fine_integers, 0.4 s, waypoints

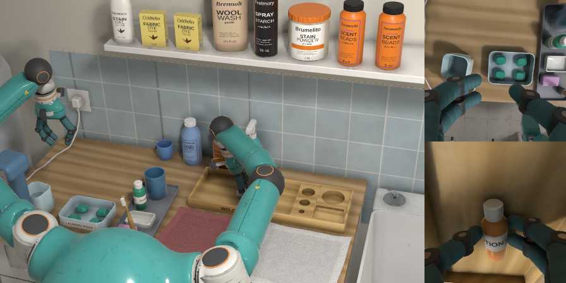R 643 -131 34, 5 -30 -95, 98 19 -1, 27, tips 0 -23 146, 12 21 147, -12 21 147. L 436 363 274, 15 0 -99, 0 -100 0, 31, tips 0 25 145, 12 -23 146, -12 -24 147. Base. Camera -925 -591 1258, 79 29 -54, 31 -95 -5
64328,-13122,3420,18346,22351,-2972,2656,0,-2262,14565,1152,2108,14695,-1152,2099,14652,43638,36300,27408,-31286,34,-2302,3110,0,2465,14550,1151,-2343,14647,-1152,-2366,14656,0,0,0

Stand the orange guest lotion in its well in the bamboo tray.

64328,-13128,4208,18347,22352,-2971,821,0,-779,14050,1152,1218,14383,-1151,1020,14351,43646,36279,27382,-31286,34,-2301,3172,0,2496,14557,1152,-2380,14656,-1152,-2418,14649,3,-2,-1
